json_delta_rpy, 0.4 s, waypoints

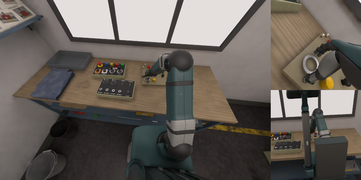R 651 113 46, 0 0 -100, 99 17 0, 77, tips 16 1 125, 24 93 126, 7 93 125. Base. Camera 12 180 747, 57 5 -82, 9 -100 0

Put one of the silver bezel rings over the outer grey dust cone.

{"arm": {"position": {"x": 0.0, "y": 0.0, "z": -10.0}, "rotation": {"roll": 0.0, "pitch": -0.1, "yaw": 0.1}, "grip": 0.69, "thumb": {"thumb_x": -0.4, "thumb_y": 5.5, "thumb_z": 0.0}, "index": {"index_x": 0.0, "index_y": -5.1, "index_z": 0.0}, "middle": {"middle_x": 0.0, "middle_y": -8.5, "middle_z": -0.1}}, "base": {"forward": -0.2, "left": 0.0, "turn_left": 0.0}}
